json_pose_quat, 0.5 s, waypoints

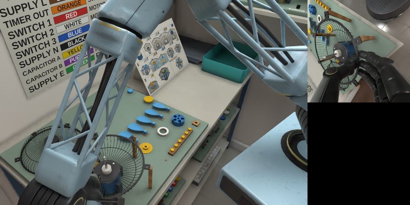R 373 487 130, 37 -34 -86, -63 59 -50, 0, tips 0 -12 175, 30 7 177, 0 9 178, -30 7 177. Base. Camera -1 584 763, 61 -49 -63, -61 -79 2
{"arm": {"position": [0.373, 0.487, 0.130], "rotation": [0.104, -0.386, 0.885, -0.240], "gripper": 0.000, "thumb": [0.000, -0.012, 0.175], "index": [0.030, 0.007, 0.177], "middle": [0.000, 0.009, 0.178], "ring": [-0.030, 0.007, 0.177]}, "base": [0.000, 0.000, 0.000]}

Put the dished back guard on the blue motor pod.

{"arm": {"position": [0.373, 0.488, 0.131], "rotation": [0.105, -0.385, 0.884, -0.241], "gripper": 0.013, "thumb": [0.000, -0.021, 0.176], "index": [0.030, 0.018, 0.178], "middle": [0.000, 0.019, 0.178], "ring": [-0.030, 0.017, 0.178]}}
